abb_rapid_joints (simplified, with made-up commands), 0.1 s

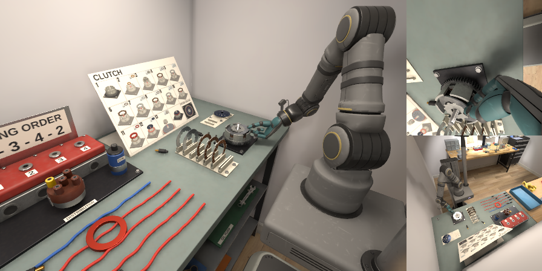R joints 54 20 -6 132 67 63 43, 369 -160 65, 86 50 -1, -8 13 -99, 0, tips 14 34 104, 15 44 105, 5 37 53. Torso joints 493. Base. Camera 121 536 452, 48 -72 -51, -82 -57 3
MoveAbsJ [54.4,19.6,-5.7,131.9,66.5,62.6,43.0], v10, fine, tool0;
g_MoveTo 0.0;
Set_thumb [13.6,33.9,104.4];
Set_index [14.7,44.0,105.5];
Set_middle [5.5,37.4,52.7];
Set_torso [493.1];
Set_base [0.0,0.0,0.0];

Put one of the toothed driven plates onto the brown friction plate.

MoveAbsJ [54.3,19.5,-5.7,131.9,66.5,62.6,43.1], v10, fine, tool0;
Set_thumb [15.1,43.5,101.1];
Set_index [15.7,35.1,101.8];
Set_middle [5.5,36.9,53.4];
